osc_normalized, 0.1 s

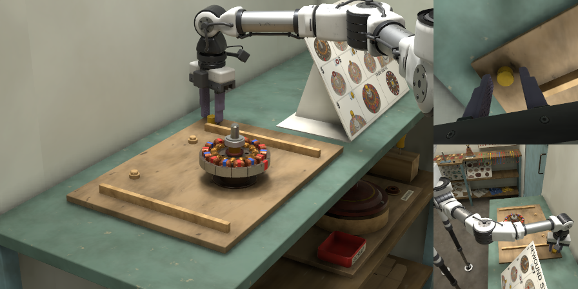R 841 -231 38, 0 0 -100, -96 27 0, 38. Base. Camera -21 1125 656, 49 -78 -40, -85 -53 0

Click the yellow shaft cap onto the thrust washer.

[0.000, 0.000, -0.014, 0.000, 0.000, 0.000, 0.31, 0.000, 0.000, 0.000]
